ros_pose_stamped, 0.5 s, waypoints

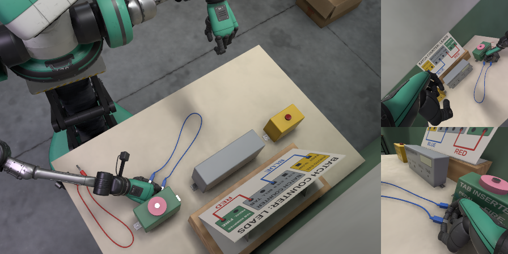R 515 137 -4, -31 37 -88, 77 63 -1, 0, tips 18 35 106, 19 57 107, 7 44 72, -10 40 64, -21 39 57. L 303 436 387, 0 0 -100, -100 0 0, 12, tips 18 -28 107, 18 -67 108, 6 -43 74, -9 -40 66, -21 -39 60. Base. Camera 829 44 1202, -35 24 -91, 42 91 8
right_pose: {position: {x: 0.5149, y: 0.1375, z: -0.0041}, orientation: {x: -0.417, y: -0.875, z: -0.102, w: 0.226}}
right_gripper: {position: 0.0001}
right_thumb: {thumb_x: 0.0180, thumb_y: 0.0351, thumb_z: 0.1058}
right_index: {index_x: 0.0190, index_y: 0.0566, index_z: 0.1073}
right_middle: {middle_x: 0.0067, middle_y: 0.0437, middle_z: 0.0721}
right_ring: {ring_x: -0.0096, ring_y: 0.0404, ring_z: 0.0638}
right_little: {little_x: -0.0210, little_y: 0.0392, little_z: 0.0574}
left_pose: {position: {x: 0.3027, y: 0.4360, z: 0.3870}, orientation: {x: 0.707, y: -0.707, z: 0.000, w: 0.000}}
left_gripper: {position: 0.0124}
left_thumb: {thumb_x: 0.0179, thumb_y: -0.0276, thumb_z: 0.1069}
left_index: {index_x: 0.0176, index_y: -0.0667, index_z: 0.1079}
left_middle: {middle_x: 0.0061, middle_y: -0.0434, middle_z: 0.0744}
left_ring: {ring_x: -0.0095, ring_y: -0.0401, ring_z: 0.0660}
left_little: {little_x: -0.0213, little_y: -0.0386, little_z: 0.0595}
base: {forward: 0.0000, left: 0.0000, turn_left: 0.000}

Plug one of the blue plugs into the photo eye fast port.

right_pose: {position: {x: 0.5150, y: 0.1375, z: 0.0044}, orientation: {x: -0.417, y: -0.874, z: -0.101, w: 0.227}}
right_gripper: {position: 0.0000}
right_thumb: {thumb_x: 0.0190, thumb_y: 0.0413, thumb_z: 0.1028}
right_index: {index_x: 0.0204, index_y: 0.0489, index_z: 0.1034}
right_middle: {middle_x: 0.0067, middle_y: 0.0438, middle_z: 0.0665}
right_ring: {ring_x: -0.0095, ring_y: 0.0402, ring_z: 0.0584}
right_little: {little_x: -0.0206, little_y: 0.0392, little_z: 0.0531}
left_thumb: {thumb_x: 0.0180, thumb_y: -0.0275, thumb_z: 0.1069}
left_index: {index_x: 0.0176, index_y: -0.0668, index_z: 0.1080}
left_middle: {middle_x: 0.0061, middle_y: -0.0434, middle_z: 0.0746}
left_ring: {ring_x: -0.0095, ring_y: -0.0404, ring_z: 0.0661}
left_little: {little_x: -0.0211, little_y: -0.0386, little_z: 0.0594}
base: {forward: 0.0002, left: -0.0002, turn_left: 0.000}
